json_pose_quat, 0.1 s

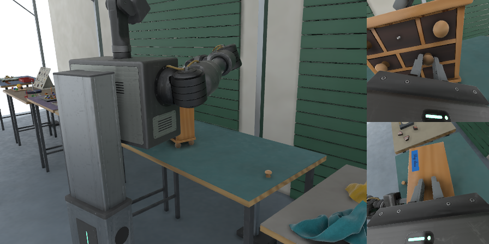R 609 227 257, 28 72 -63, 93 -36 0, 20. L 522 222 137, 90 -43 0, -40 -82 -41, 25. Base. Camera -677 -787 574, 77 57 -27, 59 -81 -3
{"right": {"position": [0.609, 0.227, 0.257], "rotation": [0.243, -0.744, -0.512, -0.354], "gripper": 0.020}, "left": {"position": [0.522, 0.222, 0.137], "rotation": [0.010, 0.640, -0.298, 0.708], "gripper": 0.025}, "base": [0.000, 0.000, 0.000]}

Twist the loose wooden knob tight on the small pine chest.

{"right": {"position": [0.610, 0.227, 0.249], "rotation": [0.239, -0.747, -0.514, -0.348]}, "left": {"position": [0.524, 0.222, 0.136], "rotation": [0.004, 0.640, -0.304, 0.705], "gripper": 0.042}}
